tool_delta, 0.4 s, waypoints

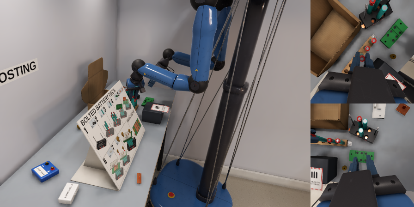R 21 520 1353, -42 91 -3, -7 0 100, 26. L -78 543 1187, -11 93 34, 95 0 32, 17. Base. Camera 652, 4 44 90, 100 -10 0

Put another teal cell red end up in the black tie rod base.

R500500500 L619516406487501535495
